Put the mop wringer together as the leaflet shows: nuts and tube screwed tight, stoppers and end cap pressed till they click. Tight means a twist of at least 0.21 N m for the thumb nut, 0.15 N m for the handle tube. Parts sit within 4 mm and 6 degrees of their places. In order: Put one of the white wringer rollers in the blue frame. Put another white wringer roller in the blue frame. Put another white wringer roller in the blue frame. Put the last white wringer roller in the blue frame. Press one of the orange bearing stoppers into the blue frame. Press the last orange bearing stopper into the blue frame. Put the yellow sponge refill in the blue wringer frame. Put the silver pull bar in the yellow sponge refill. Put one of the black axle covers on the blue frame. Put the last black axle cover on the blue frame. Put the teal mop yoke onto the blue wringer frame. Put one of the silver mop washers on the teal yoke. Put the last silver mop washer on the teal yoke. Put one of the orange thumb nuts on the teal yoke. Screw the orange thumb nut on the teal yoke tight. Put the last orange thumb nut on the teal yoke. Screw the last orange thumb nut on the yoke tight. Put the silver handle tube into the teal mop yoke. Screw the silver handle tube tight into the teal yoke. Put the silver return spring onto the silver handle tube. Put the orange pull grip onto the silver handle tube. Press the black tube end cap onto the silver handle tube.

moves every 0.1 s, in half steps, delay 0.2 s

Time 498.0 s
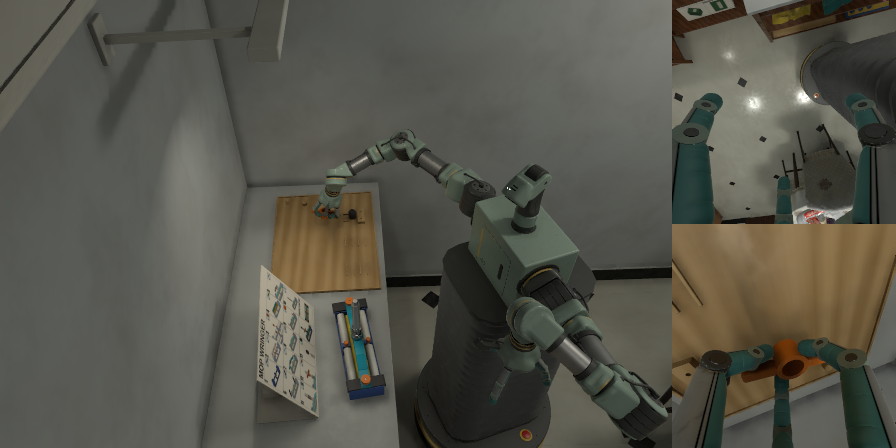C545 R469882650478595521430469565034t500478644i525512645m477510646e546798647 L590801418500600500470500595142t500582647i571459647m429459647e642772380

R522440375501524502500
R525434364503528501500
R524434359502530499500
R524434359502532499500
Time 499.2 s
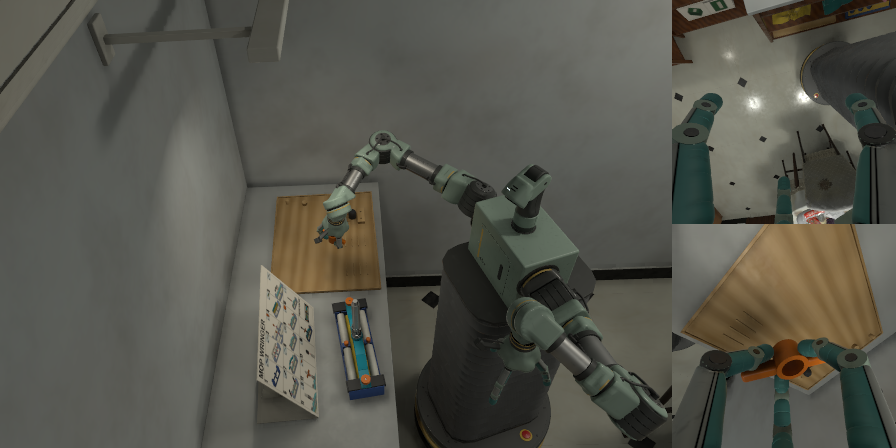C545 R480851582492595532476467591034t500478644i525512645m477510646e522781621 L590801418500600500470500595142t500582647i571459647m429459647e642772381

R526434358499540498500
R525434361499540498500
R525434361499538498500
R525436361502538499500
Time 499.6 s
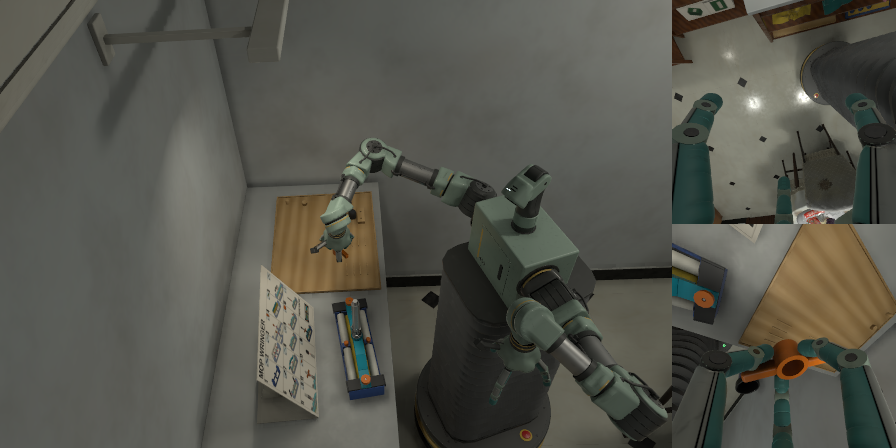C545 R484840558500594533498467594034t500478644i525512645m477510646e514774602 L590801418500600500470500595142t500582647i571459647m429459647e642772380

R525436361502536499500
R525434361500534500500
R525434361500532500500
R526434362500530500500e508478360
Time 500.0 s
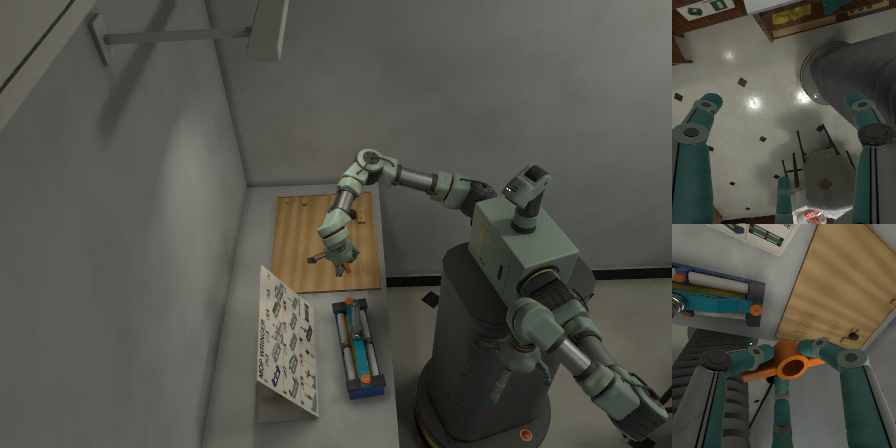C545 R488830534508594533518466592034t500478644i525512645m477510645e511768579 L590801418500600500470500595142t500582647i571459647m429459647e642772381

R526438365500526500500
R524446374499522498500
R523454386499518498500
R519472409498512501500
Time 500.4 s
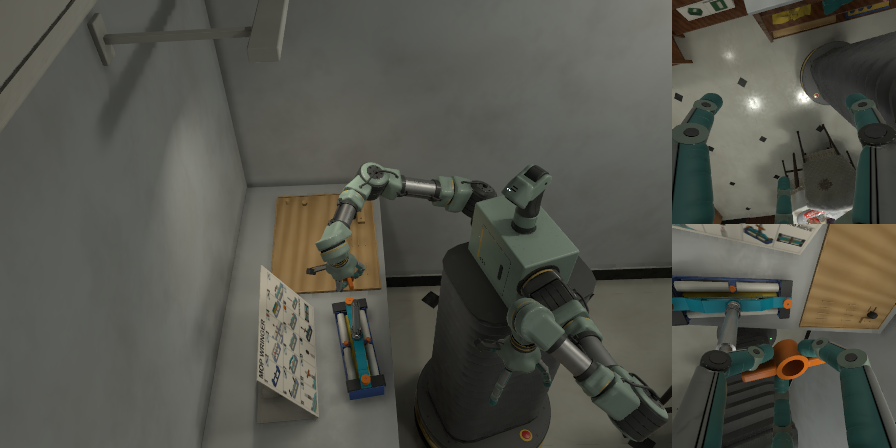C545 R492819510514594531533466588034t500478644i525512645m477510645e513764556 L590801417500600500470500595142t500582647i571459647m429459647e642772380

R515486432
R511498462
R506500484
hold
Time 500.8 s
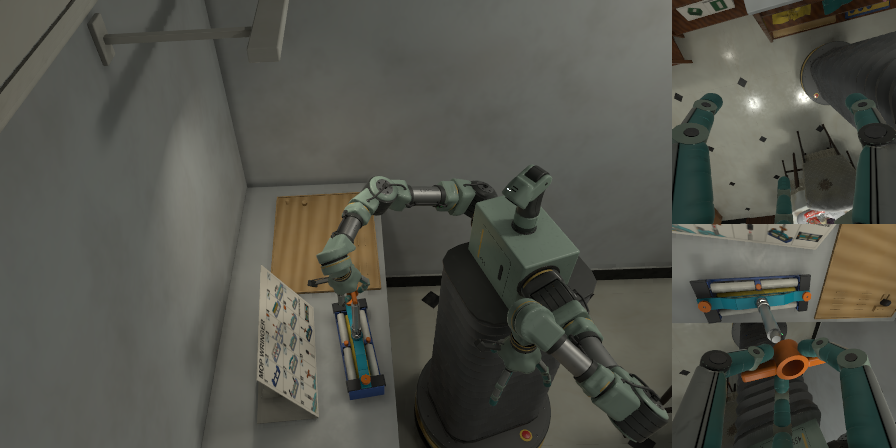C545 R494816496515594530538466586034t500478644i525512645m477510645e517763542 L590801417500600500470500595142t500582647i571459647m429459647e642772380

hold
hold
hold
hold
hold
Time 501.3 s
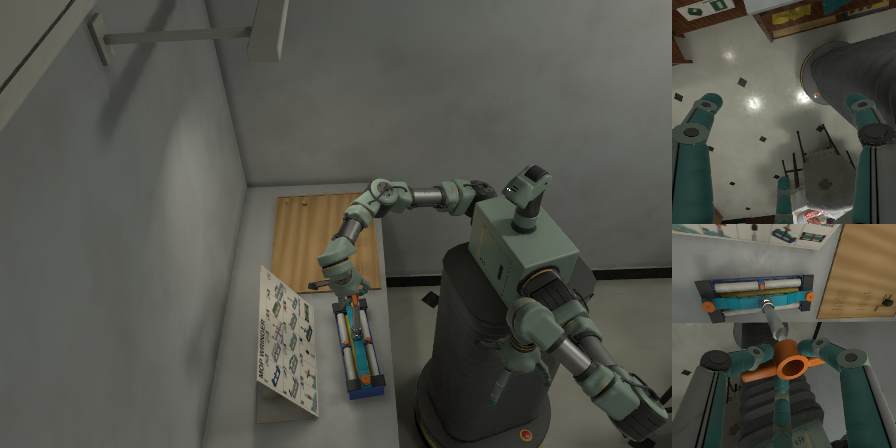C545 R494816495515594530538467586034t500478644i525512645m477510645e518763541 L590801417500600500470500595142t500582647i571459647m429459647e642772380

R503498508
R501498509
hold
hold
hold
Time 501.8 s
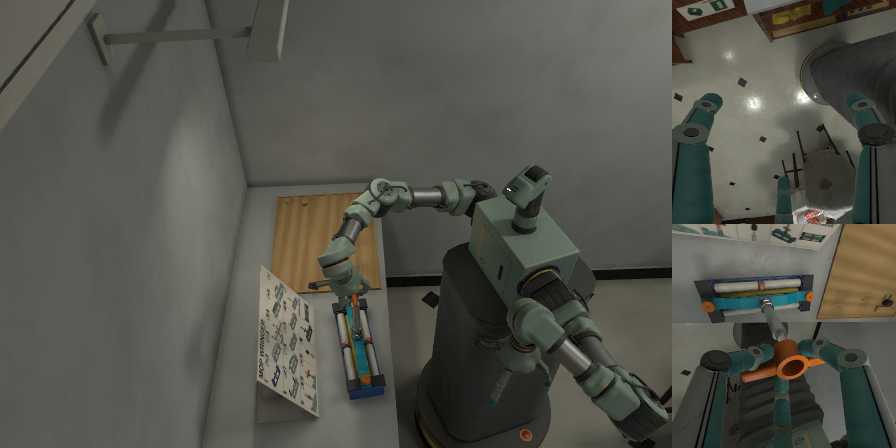C545 R494816496515594530537467586034t500478644i525512645m477510645e517763542 L590801417500600500470500595142t500582647i571459647m429459647e642772380

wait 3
R508508509498502501500
R512520511498504504500
R511528512
R507532507
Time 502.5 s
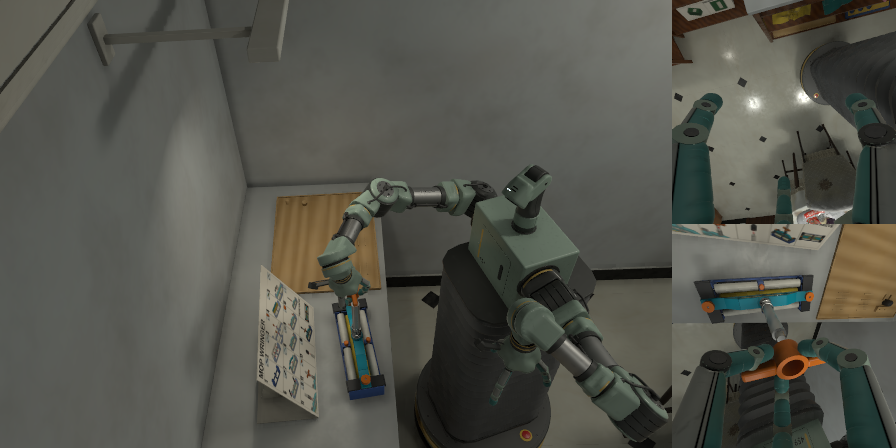C545 R494816496515594530538467586034t500478644i525512645m477510645e517763542 L590801417500600500470500595142t500582647i571459647m429459647e642772380

R503536505
R504538502
R504536502
R502530503
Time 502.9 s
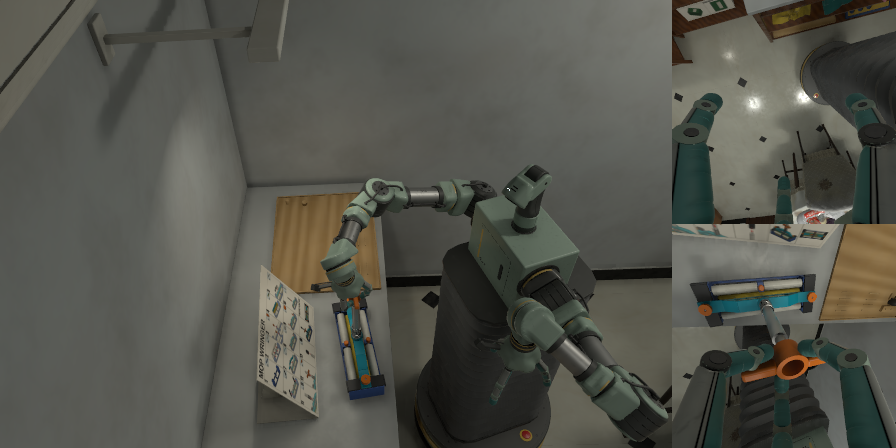C545 R495822497514595529540468586034t500478644i525512645m477510645e515767546 L590801418500600500470500595142t500582647i571459647m429459647e642772380

R501524504
R503522505
R502522503
R502522503
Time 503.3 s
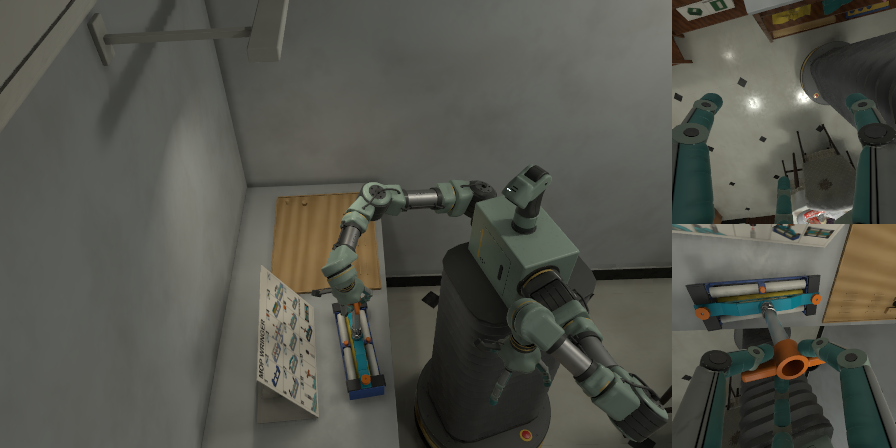C545 R495828497514595529540468586034t500478644i525512645m477510645e513772546 L590801417500600500470500595142t500582647i571459647m429459647e642772380

R502524503
R502524503
R502516503
R502508503
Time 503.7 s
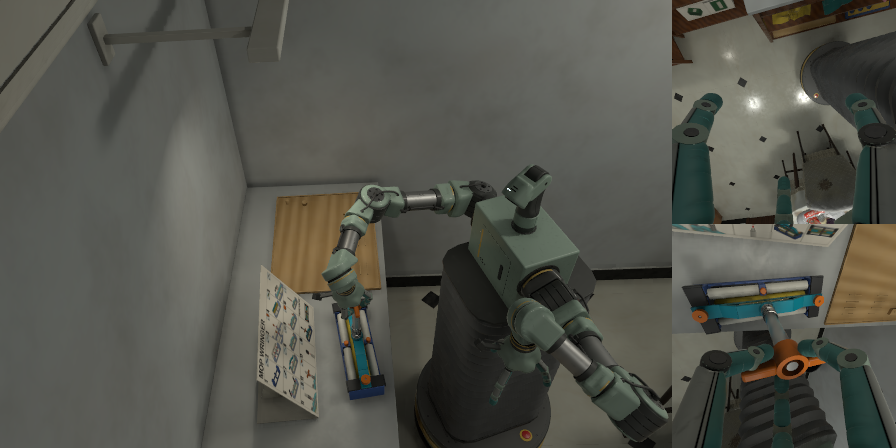C545 R496833497514595529540468586034t500478644i525512645m477510645e512775547 L590801417500600500470500595142t500582647i571459647m429459647e642772380

hold
hold
hold
R504518502505490497500
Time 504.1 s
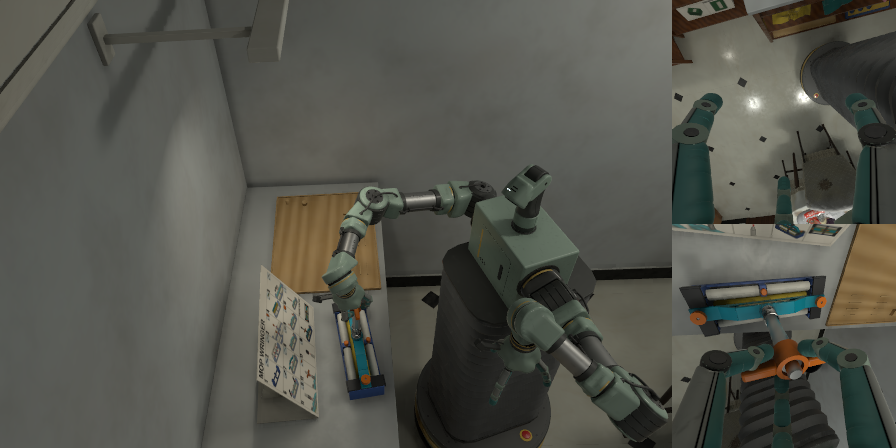C545 R496835497514595529540468586034t500478644i525512645m477510645e512776547 L590801417500600500470500595142t500582647i571459647m429459647e642772380

R503540501513482494500
R504560499521482491500
R502568499525490491500
R502570499526496492500
R501568502523498492500
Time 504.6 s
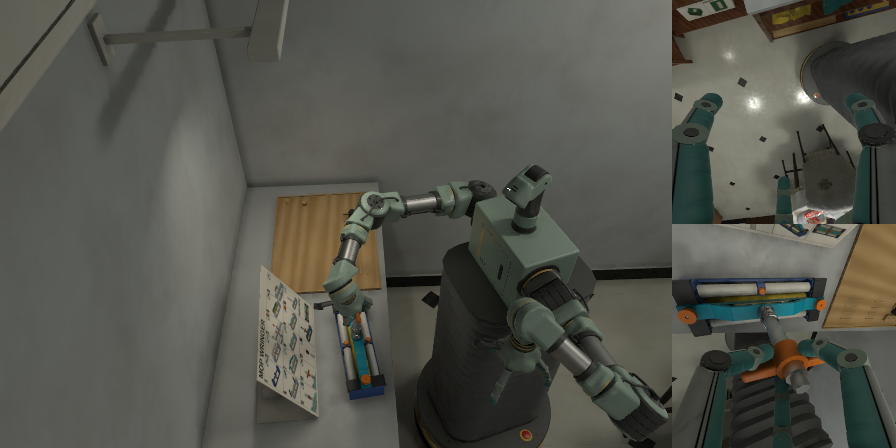C545 R496842497515592537531460586034t500478644i525512645m477510645e513780539 L590801418500600500470500595142t500582647i571459647m429459647e642772380

R502560503516498494500
R502550503
R502540503503500501500
R502530503
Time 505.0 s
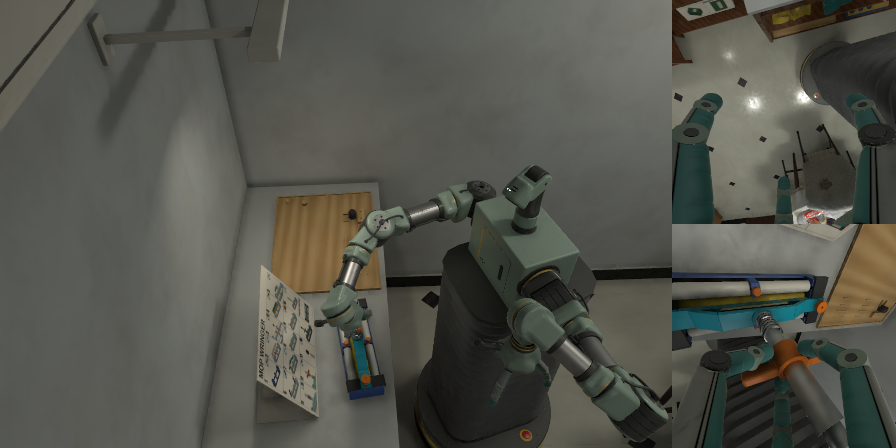C545 R496852497518586548528448581034t500478644i525512645m477510645e516786531 L590801417500600500470500595142t500582647i571459647m429459647e642772380

R502524503e502528496
R502518503
hold
hold
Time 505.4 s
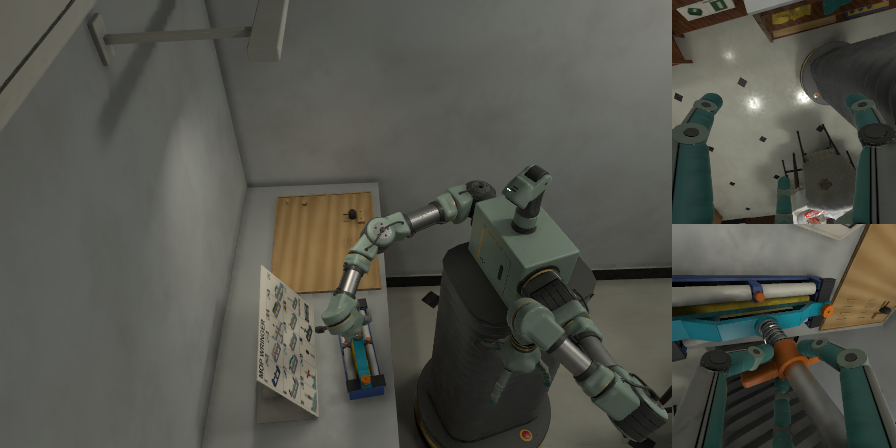C545 R496858497518585549528447580033t500478644i525512645m477510645e516791530 L590801418500600500470500595142t500582647i571459647m429459647e642772380

hold
R502502503500506500500
R502502503500510500500
hold
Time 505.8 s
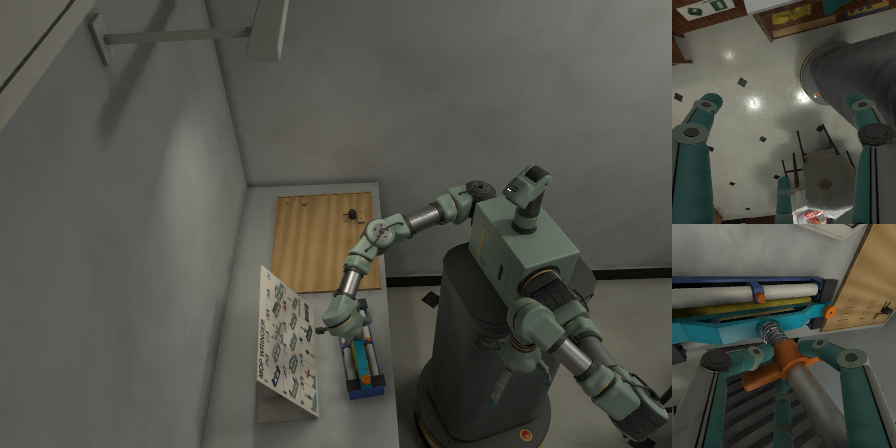C545 R496859497518585549529447580034t500478644i525512645m477511645e516792530 L591801417500600500470500595142t500582647i571459647m429459647e642772381

R502500503
hold
hold
hold
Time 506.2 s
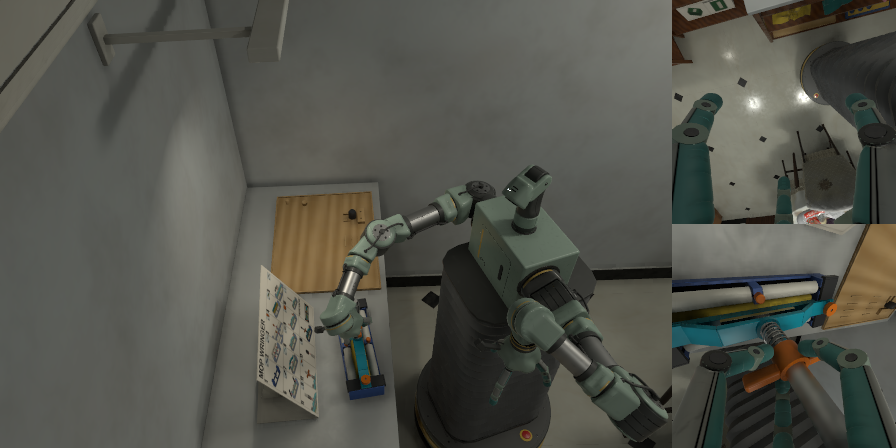C545 R496859497520585549532447579034t500478644i525512645m477511645e516793530 L590801417500600500470500595142t500582647i571459647m429459647e642772381

Rt500496501i495499499m504500499
Rt500490501i501503500m497504500
Rt500487502i506506501m492506501
Ri506506501m492506501
Rt500495501i505504501
hold
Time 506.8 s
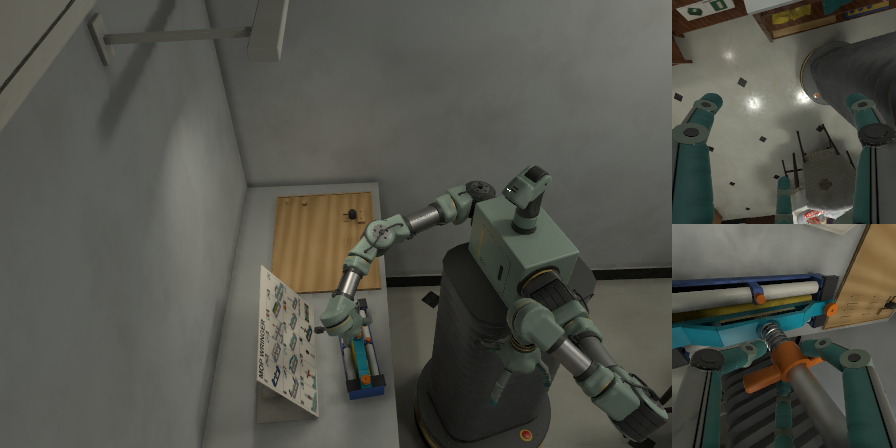C545 R496860497520585549532447579051t500466646i529517646m471516646e516793530 L590801417500600500470500595142t500582647i571459647m429459647e642772381

Ri501500500m499501500
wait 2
R502494503
R502486503
R502474503
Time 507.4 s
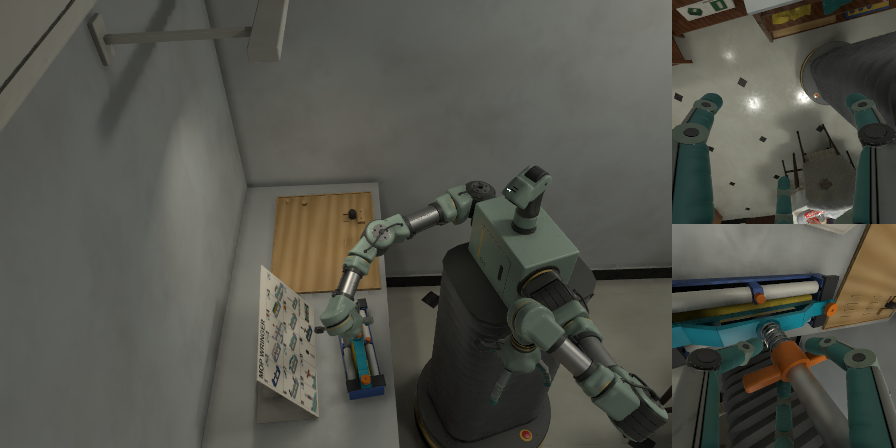C545 R496860497520585549532447579056t500464647i531518646m469518646e516793530 L590801417500600500470500595142t500582647i571459647m429459647e642772381

R502460503
R501446502498502501500
R496430491496508501500
R490412478492514503500
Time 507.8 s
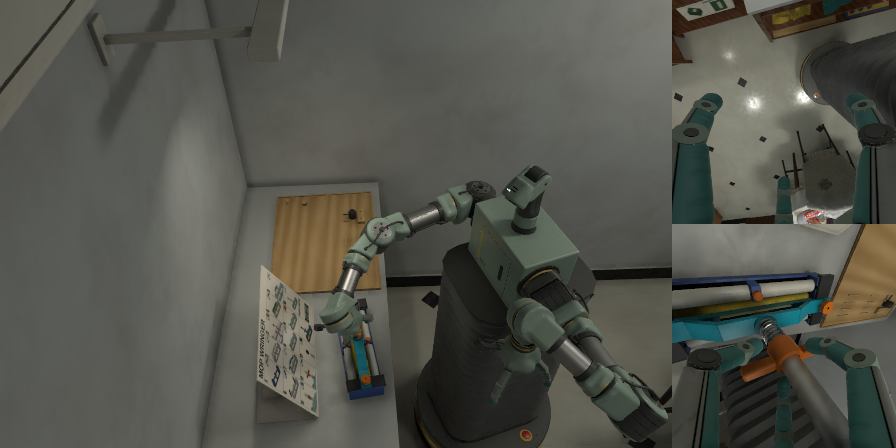C545 R496855497520585549532447579056t500464647i531518646m469518646e516790530 L590801417500600500470500595142t500582647i571459647m429459647e642772381

R483390471491520504500
R481374479489524505500
R483382518488526508500
R487402564487528509500i499500500m501500500
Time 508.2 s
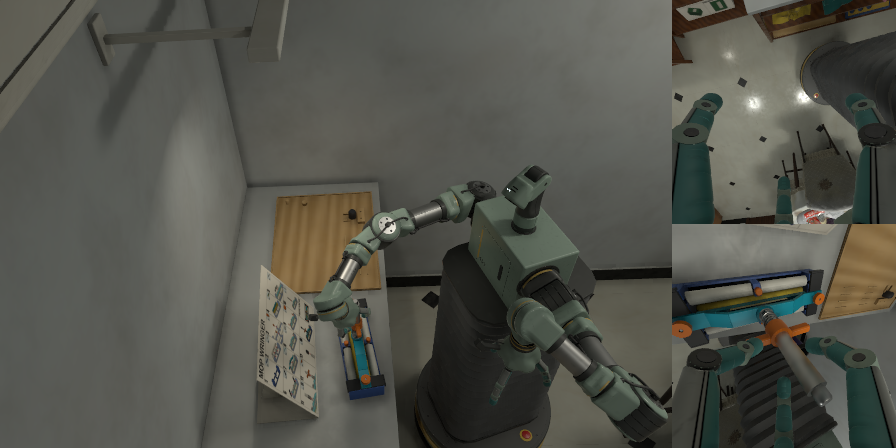C545 R493838492523588542541452577056t500464647i531518646m469518646e520780525 L590801417500600500470500595142t500582647i571459647m429459647e642772381

R492440611487530509500e442456666
R498472638485534510500t500501500m501499500e440482698
R502498652484536513500e448514712
R505510655486538514500i499499500m501499500e469530710
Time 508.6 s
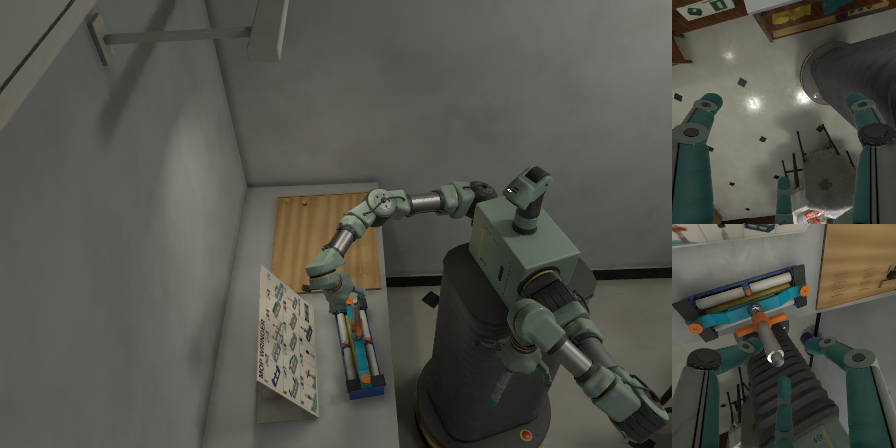C545 R491825506525592531556460572055t500465647i531518646m469518646e513770549 L590801417500600500470500595142t500582647i571459647m429459647e641772381

R507516656486538514500
R509520655486538514500t500501500
R509526655488540515500t500503499i497498499m503498499
R507530656489540517500t500501500i499500500m501500500
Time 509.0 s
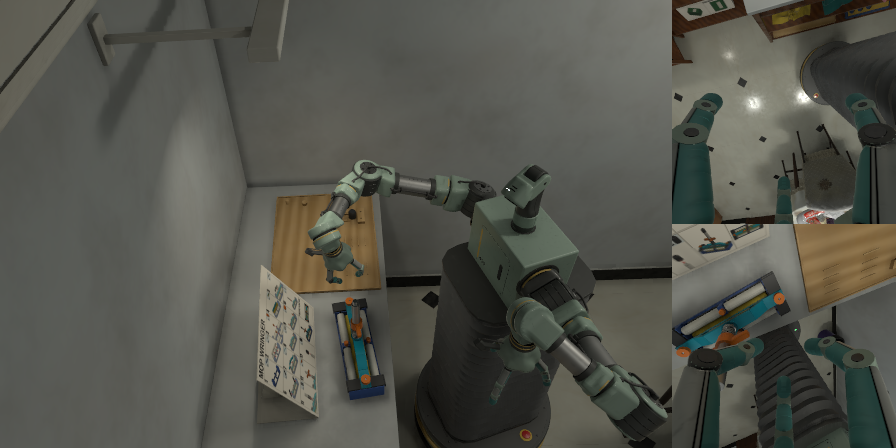C545 R491828532522596517574472561053t500466647i530517646m470517646e509776585 L590801418500600500470500595142t500582647i571459647m429459647e642773380

R507534656489538517500t500502499i497498499m503498499
R506538654492538517500t500500501i500500501m500500501
R507542651492536517500t500502500i498499500m502499500
R507544651494534516500t500500501i501500501m500500501
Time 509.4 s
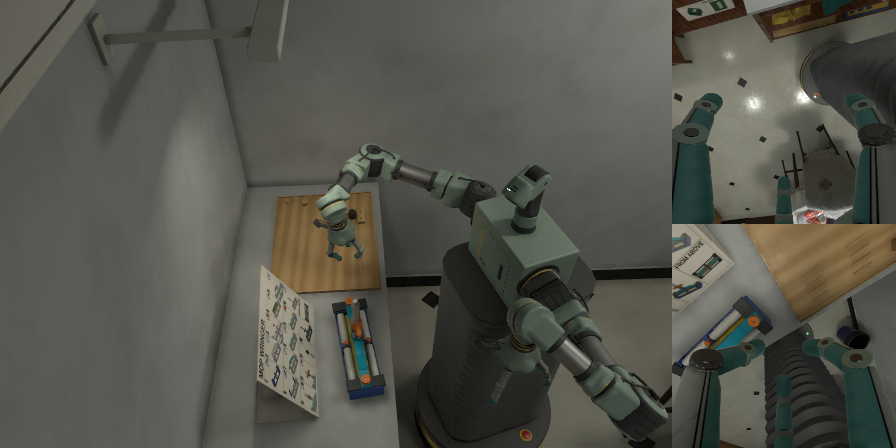C545 R492833554516598508587483546048t500468646i528516646m472516646e515782608 L590801418500600500470500595142t500582647i571459647m429459647e642773380

R507546649496532515500i500500501
R507548649496530515500i501500500
R506550647497526514500
R508554646499524513500
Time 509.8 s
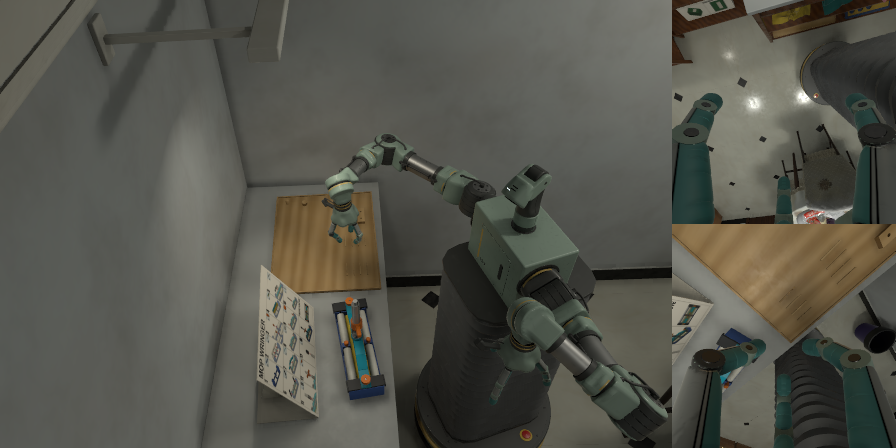C545 R492842583506600501596494526049t500468647i528516647m472516647e533791636 L590801418500600500470500595142t500582647i571459647m429459647e642773380

R507556644
R506560643501510504500
R505564641i499500500
R505568638
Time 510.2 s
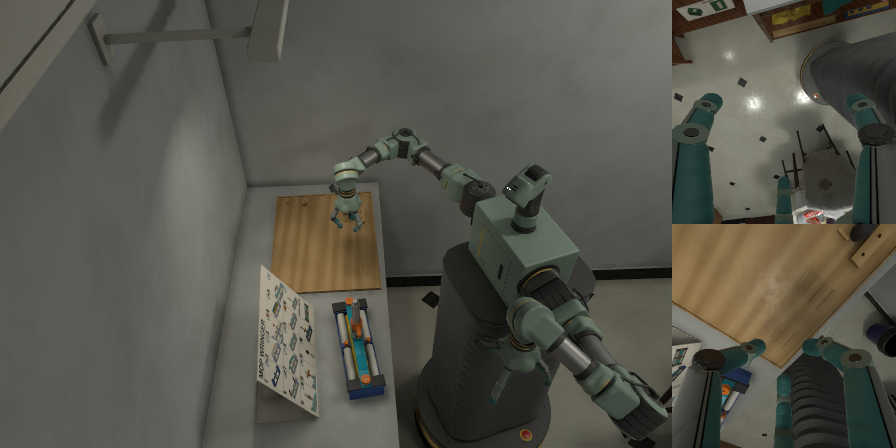C545 R493852607501600500599499515049t500468647i528516646m472516647e549796649 L590801418500600500470500595142t500582647i571459647m429459647e642772380

R505568638
R505570638
R506570635
R506570633
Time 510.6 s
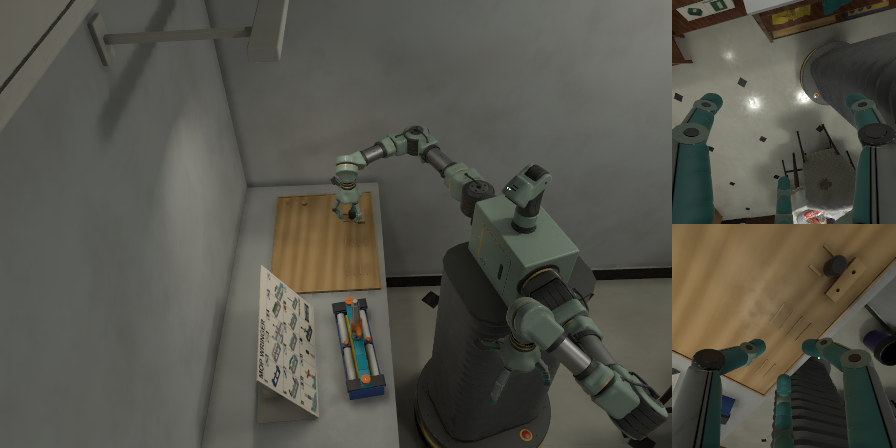C545 R493864631501600500599499514048t500468647i527516646m472516647e559798654 L590801418500600500470500595142t500582647i571459647m429459647e642772380

R505568624
R506564611
R505558588
R503552565
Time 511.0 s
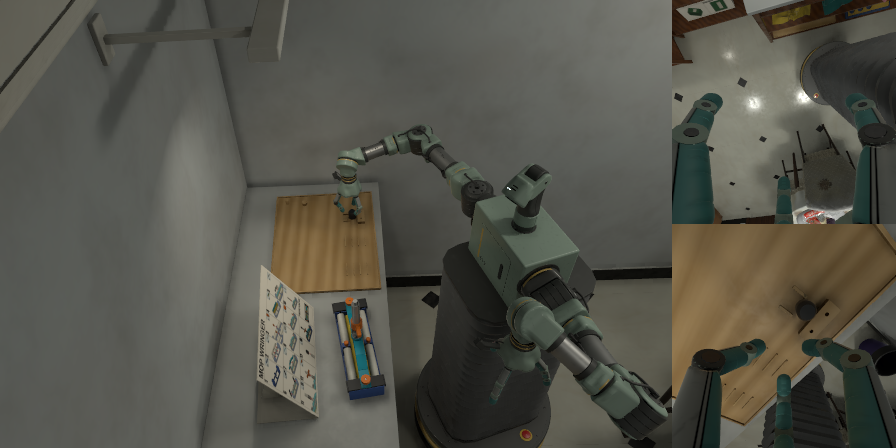C545 R494877652501600500599499514048t500468647i527516646m472516647e562799655 L590801418500600500470500595142t500582647i571459647m429459647e642772380

R503538541
hold
hold
hold
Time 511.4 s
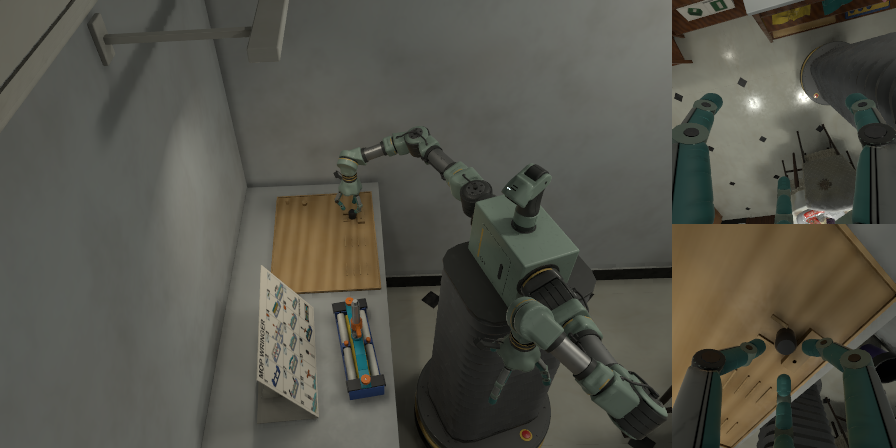C545 R494884661501600500599499514048t500468647i527516646m472516647e560801655 L590801418500600500470500595142t500582647i571459647m429459647e642772380

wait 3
R501496497
R501496494
hold
hold
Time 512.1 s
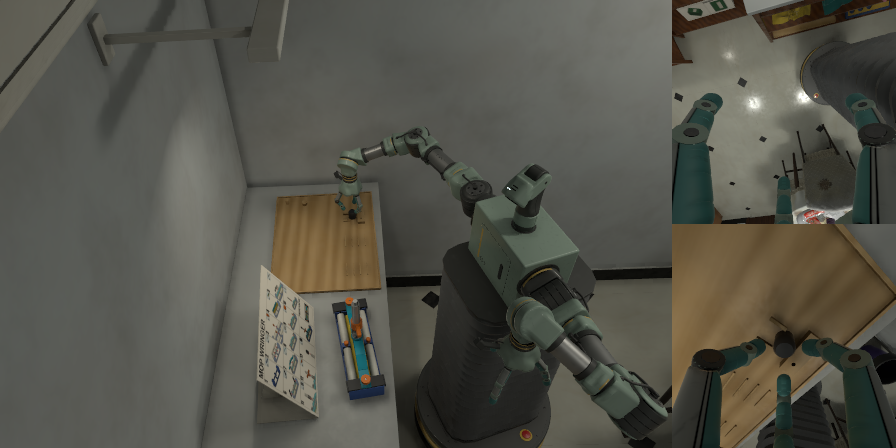C545 R494884661501600500599499514048t500468647i527516646m472516647e560801655 L590801418500600500470500595142t500582647i571459647m429459647e642772380

hold
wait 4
R501520502
R502542503499498503500
R501552502
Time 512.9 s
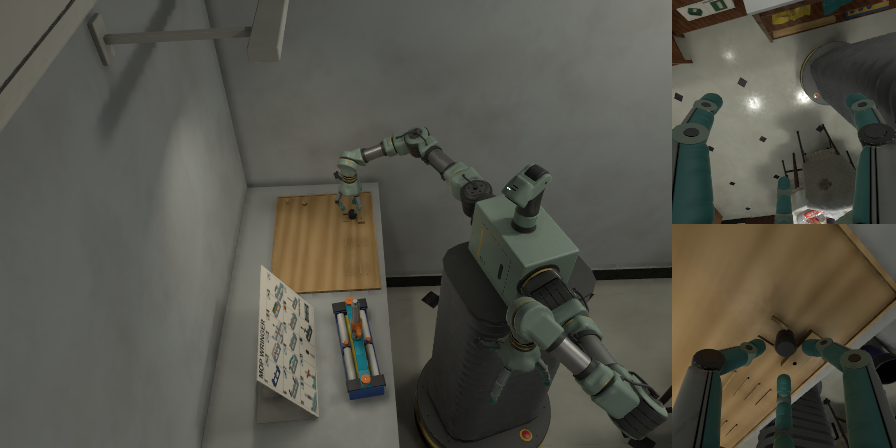C545 R494884660500600500599500514048t500468647i527516646m472516647e560801655 L590801418500600500470500595142t500582647i571459647m429459647e642772380

R501546502
R500530500
hold
hold
